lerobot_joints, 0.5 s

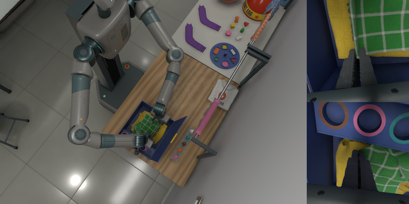R joints 81 61 -110 96 -86 46 -60, 594 -373 59, 14 30 -95, -99 1 -14, 2. L joints 74 -15 -101 62 72 -71 -10, 596 -236 59, 14 -7 -99, -99 1 -15, 8. Torso joints 778. Base. Camera 709 -545 1586, -15 26 -95, 84 55 1
{"right_j1.pos": 80.7, "right_j2.pos": 61.3, "right_j3.pos": -109.8, "right_j4.pos": 95.9, "right_j5.pos": -86.3, "right_j6.pos": 46.4, "right_j7.pos": -60.5, "right_grip.pos": 1, "left_j1.pos": 74.4, "left_j2.pos": -14.6, "left_j3.pos": -100.9, "left_j4.pos": 61.6, "left_j5.pos": 71.8, "left_j6.pos": -71.1, "left_j7.pos": -9.6, "left_grip.pos": 6, "t1.pos": 777.8, "forward.pos": 0.0, "left.pos": 0.0, "turn_left.pos": 0.0}

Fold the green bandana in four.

{"right_j1.pos": 80.6, "right_j2.pos": 61.2, "right_j3.pos": -109.7, "right_j4.pos": 95.8, "right_j5.pos": -86.2, "right_j6.pos": 46.4, "right_j7.pos": -60.5, "right_grip.pos": 13, "left_j1.pos": 74.4, "left_j2.pos": -14.6, "left_j3.pos": -100.8, "left_j4.pos": 61.6, "left_j5.pos": 71.8, "left_j6.pos": -71.2, "left_j7.pos": -9.6, "left_grip.pos": 3, "t1.pos": 777.8, "forward.pos": 0.0, "left.pos": 0.1, "turn_left.pos": 0.0}
